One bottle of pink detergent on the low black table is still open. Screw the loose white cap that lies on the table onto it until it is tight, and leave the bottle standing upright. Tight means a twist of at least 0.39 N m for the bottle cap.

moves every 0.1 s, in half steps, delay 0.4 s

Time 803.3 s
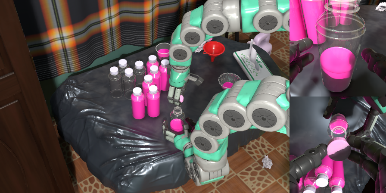C547 R521757485500600500461500408024t500479645i512520646m488520646e578663477 L520792484475524594597500526068t500543645i512458647m488458647e537713412

R502502499500404500500
R500500500500422500500e493488497
R498500501500444500500e492480498 Li500499500m500499500
R500498500500470500500
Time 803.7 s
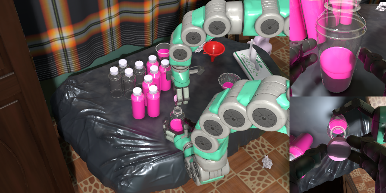C547 R521757486500600500533500406024t500479645i512520646m488520646e580668478 L520793484475524594596500526056t500536645i512463646m488463646e537713413

R502500499500490500500t500521491i500482493m500483493
Rt500516494i500486495m500487495
L500500500t500497500i500503500m500503500
Lt500495500i500505500m500505500
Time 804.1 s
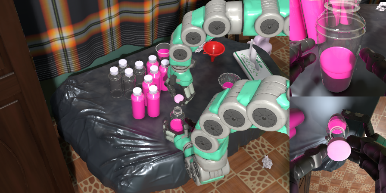C547 R521757485500600500579500439024t500479645i512520646m488520646e580667478 L520793484474524594596500526063t500541645i512461647m488461647e537713413

Rt500517494
Lt500495500i500505500m500505500
Lt500495500i500505500m500505500
Lt500495500i500505500m500505500
